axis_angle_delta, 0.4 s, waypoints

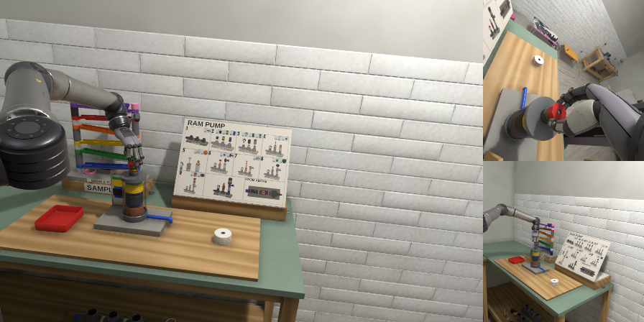R 471 -354 229, 0 0 -100, -91 -41 0, 26, tips 13 19 104, 20 58 105, 5 59 105, -8 36 47. Base. Camera -521 -266 611, 85 -40 -34, -40 -91 9

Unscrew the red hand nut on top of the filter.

position: -0.1 0.0 0.1; rotation: -0.01 0.01 1.00 14.6; gripper: 3.2; thumb: 0.0 -0.4 0.0; index: 0.0 0.3 0.0; middle: 0.0 0.4 0.0; ring: 0.0 0.0 0.0
base: 0.0 0.0 0.0
